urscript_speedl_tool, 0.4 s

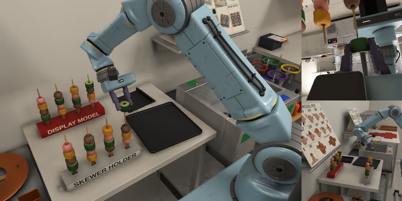R -94 447 613, 37 76 -53, 82 0 57, 30. Base. Camera 669, 0 57 82, 100 0 0

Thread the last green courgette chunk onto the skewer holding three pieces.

speedl(in_tool([0.066, -0.004, 0.077, 0.00, 0.00, 0.00]), a=5)
rq_move(162)
set_base([0.000, 0.000, 0.000])
